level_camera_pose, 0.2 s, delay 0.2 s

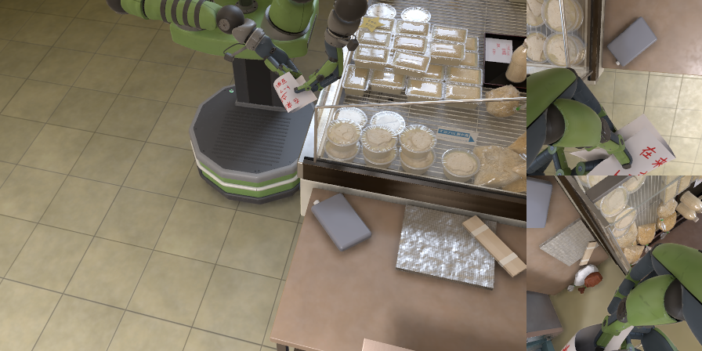R 22 1044 1130, 48 11 -87, 64 63 43, 12, tips 16 20 147, 15 61 143, 6 33 76. L 41 1026 1084, -79 53 -30, -50 -85 -19, 0, tips 16 -27 146, 15 -42 145, 7 -36 75. Camera 2183, -5 79 62, 100 6 0
R505761533548511413564563543012t500500500i500500500m500500500 L510756521421553470450415481000t500500500i500500500m500500500

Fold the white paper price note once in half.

R500760542546513412555573540011t499501500i500499500m501500503 Lt499485499i504516492m500500495
